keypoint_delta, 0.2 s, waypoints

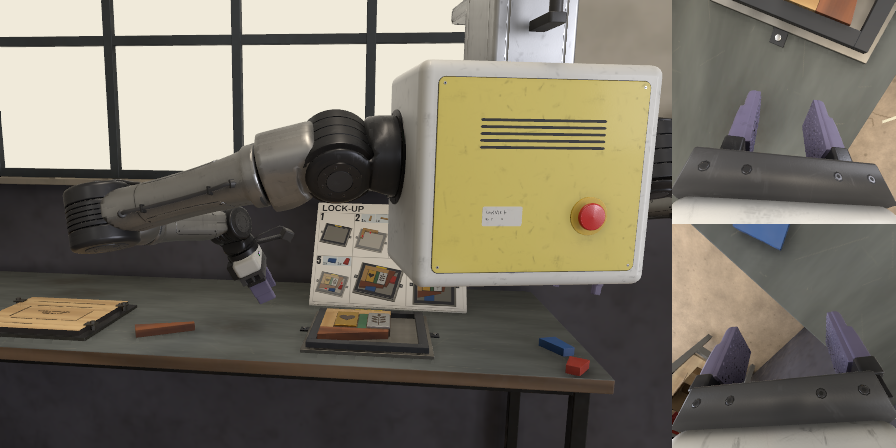R 555 317 1155, -19 96 -19, -72 -1 69, 80. L -154 326 1123, 41 88 25, 11 23 -97, 46. Base. Camera 1288, 0 15 99, 100 -1 0

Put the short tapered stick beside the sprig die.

R482505498527494498493495449 L426496524453516482438528482 B500500499
